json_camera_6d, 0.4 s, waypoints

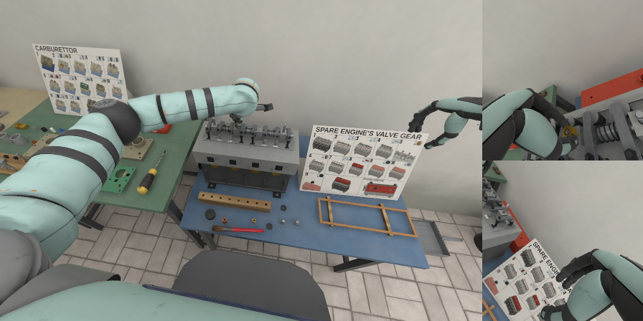R 393 -54 396, 1 60 80, -4 -80 60, 36, tips 12 15 104, 18 64 106, 3 63 105. L -15 -131 657, 1 59 81, 35 75 -56, 3, tips 13 -29 103, 14 -52 104, 5 -37 59. Base. Head 9 51. Camera 1458, -1 -59 -80
{"right": {"position": [0.393, -0.054, 0.396], "rotation": [-0.999, 0.039, -0.021, -0.044, -0.802, 0.595], "gripper": 0.036, "thumb": [0.012, 0.015, 0.104], "index": [0.018, 0.064, 0.106], "middle": [0.003, 0.063, 0.105]}, "left": {"position": [-0.015, -0.131, 0.657], "rotation": [0.935, -0.291, 0.200, 0.353, 0.752, -0.557], "gripper": 0.003, "thumb": [0.013, -0.029, 0.103], "index": [0.014, -0.052, 0.104], "middle": [0.005, -0.037, 0.059]}, "base": [0.000, 0.000, 0.000], "head": [0.162, 0.891]}

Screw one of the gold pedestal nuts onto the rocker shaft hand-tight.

{"right": {"position": [0.392, -0.053, 0.396], "rotation": [-0.999, 0.040, -0.020, -0.044, -0.803, 0.595], "gripper": 0.036, "thumb": [0.013, 0.016, 0.104], "index": [0.018, 0.063, 0.106], "middle": [0.003, 0.063, 0.105]}, "left": {"position": [-0.016, -0.130, 0.656], "rotation": [0.931, 0.293, -0.218, -0.365, 0.747, -0.556], "gripper": 0.000, "thumb": [0.014, -0.042, 0.099], "index": [0.015, -0.039, 0.100], "middle": [0.005, -0.036, 0.055]}, "base": [0.000, 0.000, -0.001], "head": [0.164, 0.891]}
